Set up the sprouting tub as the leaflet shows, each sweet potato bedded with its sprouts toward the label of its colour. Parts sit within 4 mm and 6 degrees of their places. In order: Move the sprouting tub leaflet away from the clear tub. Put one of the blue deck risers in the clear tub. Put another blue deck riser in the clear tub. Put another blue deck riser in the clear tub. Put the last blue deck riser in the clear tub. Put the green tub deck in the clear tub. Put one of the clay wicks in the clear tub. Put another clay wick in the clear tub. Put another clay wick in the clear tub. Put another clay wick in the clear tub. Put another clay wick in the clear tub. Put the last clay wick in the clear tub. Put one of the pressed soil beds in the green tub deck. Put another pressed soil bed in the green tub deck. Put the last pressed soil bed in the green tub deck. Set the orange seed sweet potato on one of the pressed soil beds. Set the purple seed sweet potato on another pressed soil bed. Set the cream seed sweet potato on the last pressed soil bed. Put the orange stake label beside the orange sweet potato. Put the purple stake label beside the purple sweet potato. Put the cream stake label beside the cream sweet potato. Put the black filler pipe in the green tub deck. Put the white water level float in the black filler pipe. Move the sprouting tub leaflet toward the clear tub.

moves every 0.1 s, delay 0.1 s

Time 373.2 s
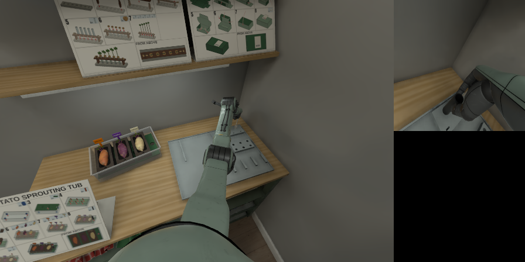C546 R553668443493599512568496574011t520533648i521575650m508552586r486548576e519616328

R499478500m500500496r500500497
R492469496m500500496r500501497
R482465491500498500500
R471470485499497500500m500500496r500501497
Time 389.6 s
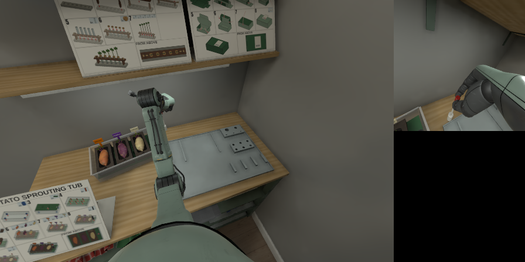C546 R449627412474593524547491588001t519541649i522569651m508554576r486551568e473637311

R477496495499497501500
R477496495499496501500
R477496495499496501500
R478496495499497501500
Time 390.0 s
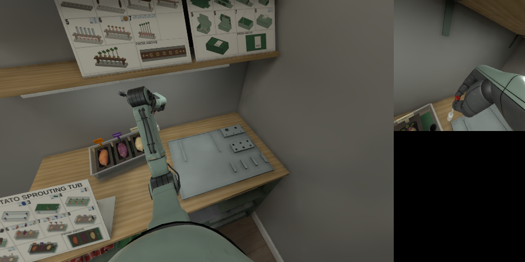C546 R439625410472593522542491590001t519541649i522569651m508554576r486551568e469635311

R478498496498497502500t502510497
R478501496497496502500
R485505497497497502500
R493508498
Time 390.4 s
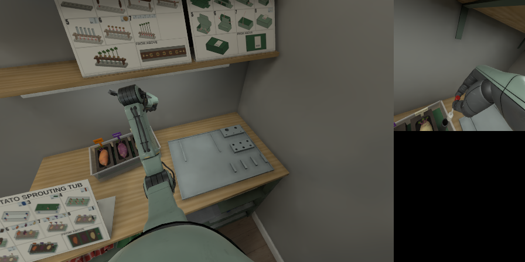C546 R429624407469593518538495592001t520541649i522569651m508554576r486551568e465633311

R499508500
R501505500
R501502500
hold
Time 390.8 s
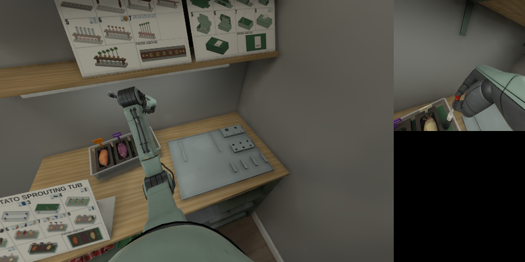C546 R427627407468593516537497593001t520541649i522569651m508554576r486551568e465634310

hold
R500500500
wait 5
R502502496504500501500
R504504492507500503500
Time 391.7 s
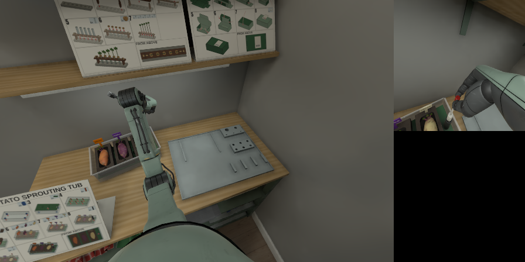C546 R427627407468593516537497593001t520541649i522569651m508554576r486551568e465634310

R505505490507500504500
R506504490508500504500
R505505491508499503500
R504505492507499503500
